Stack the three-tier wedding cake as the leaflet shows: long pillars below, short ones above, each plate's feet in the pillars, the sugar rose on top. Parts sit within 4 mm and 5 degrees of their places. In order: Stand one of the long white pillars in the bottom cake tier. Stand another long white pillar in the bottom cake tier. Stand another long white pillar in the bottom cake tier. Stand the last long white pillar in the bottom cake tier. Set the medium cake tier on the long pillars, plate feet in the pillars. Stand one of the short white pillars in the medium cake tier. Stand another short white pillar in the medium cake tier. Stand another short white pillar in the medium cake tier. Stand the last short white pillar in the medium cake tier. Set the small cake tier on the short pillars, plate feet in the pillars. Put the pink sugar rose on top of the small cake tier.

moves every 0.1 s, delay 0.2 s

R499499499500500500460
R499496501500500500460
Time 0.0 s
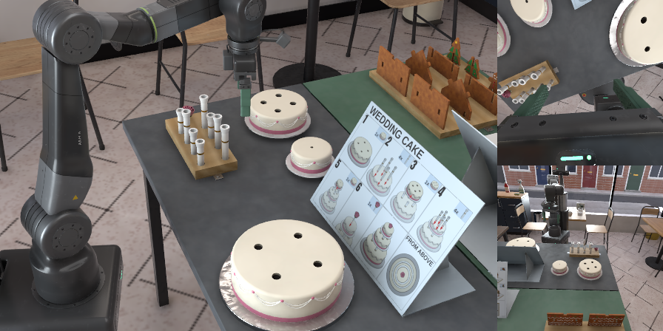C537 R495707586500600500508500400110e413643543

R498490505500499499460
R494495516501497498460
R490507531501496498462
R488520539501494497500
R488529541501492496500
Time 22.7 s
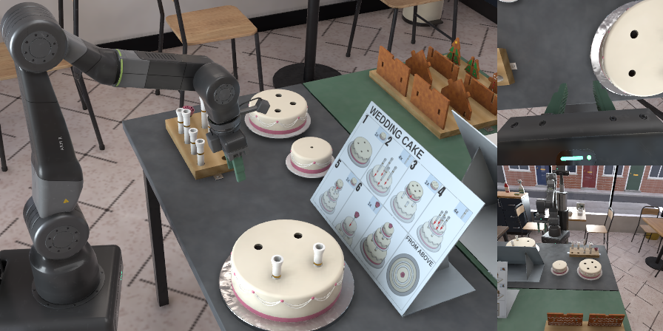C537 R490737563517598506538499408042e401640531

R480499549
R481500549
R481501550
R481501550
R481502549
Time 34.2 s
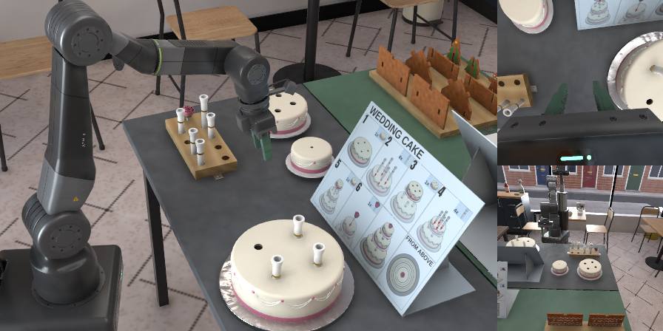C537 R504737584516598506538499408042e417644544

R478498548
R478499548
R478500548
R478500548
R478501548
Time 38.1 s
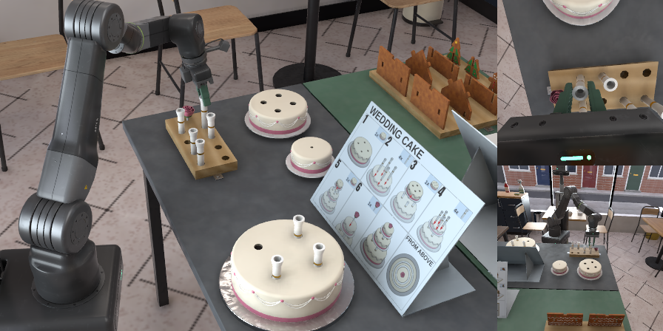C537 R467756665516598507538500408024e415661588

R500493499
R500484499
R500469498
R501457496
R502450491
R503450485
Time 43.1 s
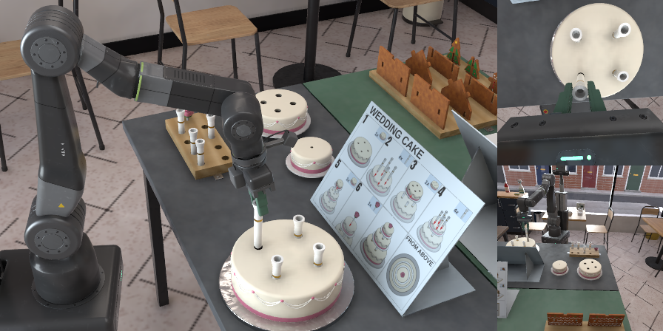C537 R504737525516598507538500408024e411641529

R500528500
R499530500
R499526500
R499518500500500500514
R499510500
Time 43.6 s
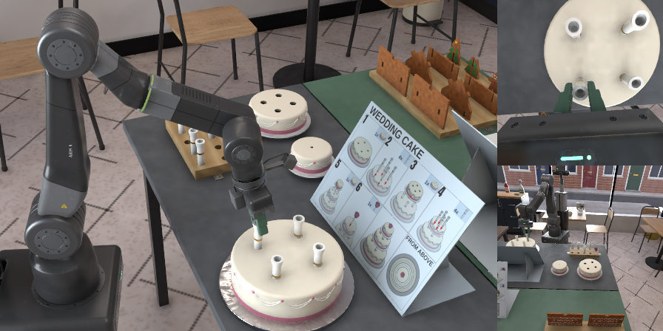C537 R504751525516598507538500408024e418643530

R499504500
hold
hold
hold
hold
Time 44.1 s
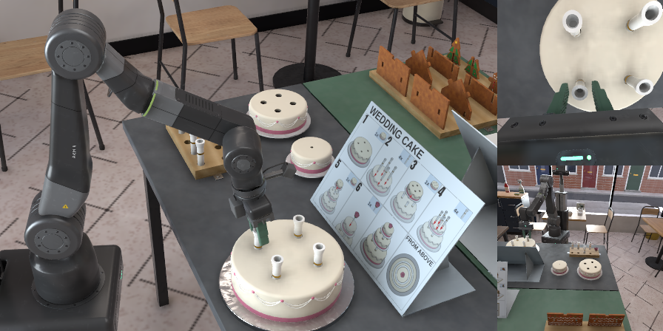C537 R504754525516599507538500408038e420643530

hold
hold
R500493500
R500484500
R499472500
R499464500
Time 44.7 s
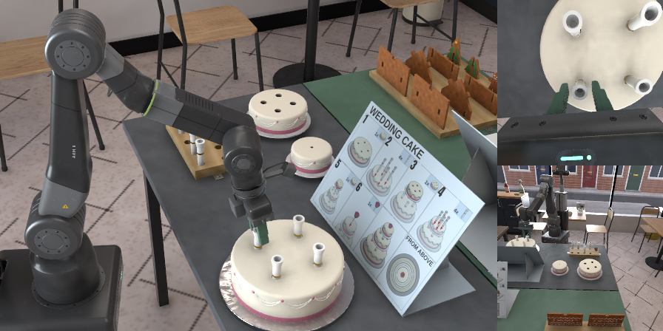C537 R504752525516599507538500408038e418643530

R499469501
R500480501
R500490500
hold
hold
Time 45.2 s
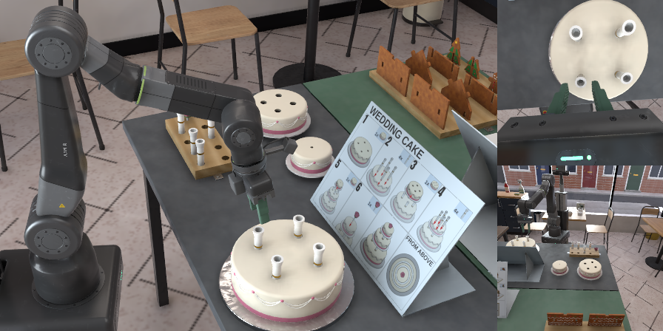C537 R504738525516599507538500408038e411641529

hold
B499502500
B498507500
B496514500
B494522500
B491529500
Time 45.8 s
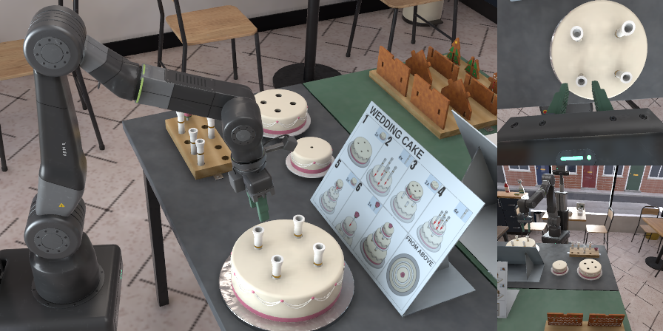C537 R504738527516599507538500408038e410641532

B489536500
B488542500
B486548500
B484553499
B483558499
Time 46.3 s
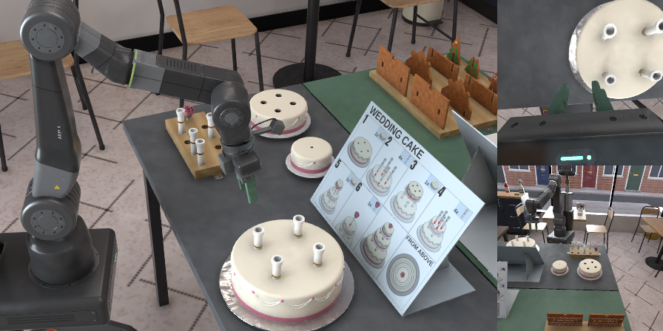C537 R497738545516599507538500408038e403641553

B482561500
B481564500
B481566500
B481567500
B480568500
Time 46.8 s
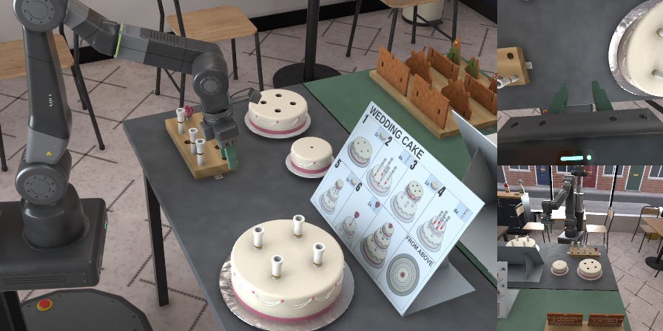C537 R484738578516599507538500408038e390641586

B480567499
B481566499
B481563500
B482560500
B483556500
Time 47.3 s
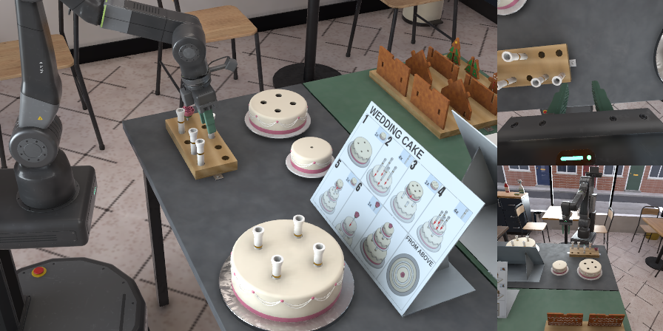C537 R471738614516599507538500407038e377641621

B485552500
B487547500
B488541500
B490534500
B492527500
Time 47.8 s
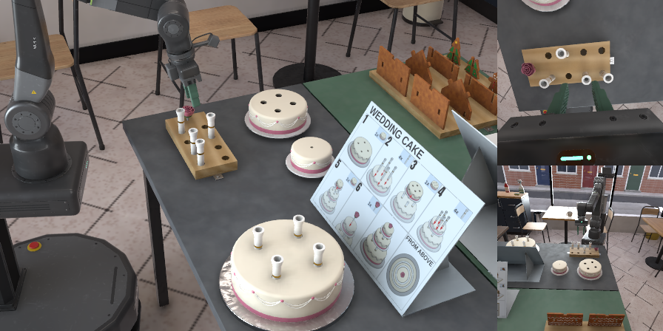C537 R460738642516599506538500408038e367641648

B494520500
B496513500
B498506499
hold
hold
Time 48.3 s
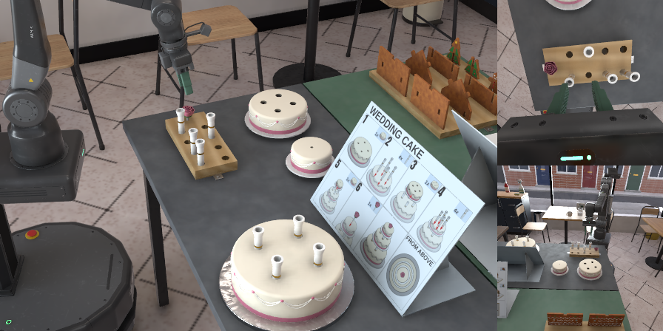C537 R456738653516599506538500407038e363641658

hold
hold
R503494501500502500540
R508489501500504500540
R522489502500508501540
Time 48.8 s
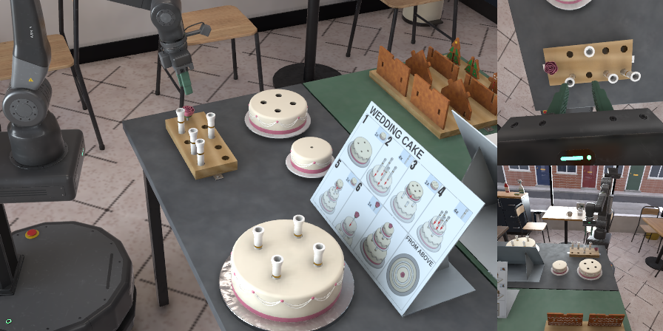C537 R456737653516599506537500407038e363641658

R536493504500513502540
R541499505501516502540
R540504505501518501540
R537506504501518501524
R534507504500518502500
